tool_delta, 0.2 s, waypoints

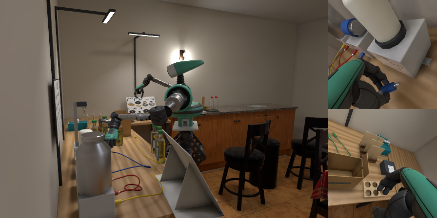R -242 194 2111, 0 100 0, -99 0 15, 32, tips 14 23 124, 24 70 125, 6 70 126, -10 40 66, -22 39 59. L -340 453 1281, -2 100 -1, 13 1 99, 11, tips 14 -34 124, 24 -60 125, 6 -59 125, -10 -42 56, -22 -42 51. Base. Camera 547, 0 15 99, 100 -1 0

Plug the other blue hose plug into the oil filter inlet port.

R501500499500500500501t499500500m499500500r500500500l501500499 L478483490489501492489t502482494i498509497m500508497r500500500l500500500 B500500500
